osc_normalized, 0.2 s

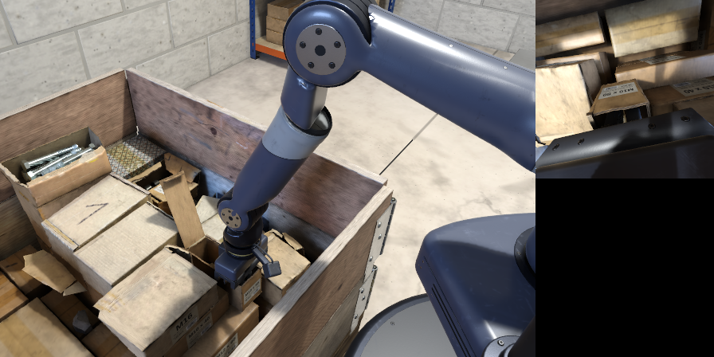R 291 429 167, -4 4 -100, -77 63 6, 9. Camera -232 443 884, 77 -10 -63, -11 -99 1

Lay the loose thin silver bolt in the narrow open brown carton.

[0.000, 0.002, -0.054, 0.000, 0.000, 0.000, 1.00]
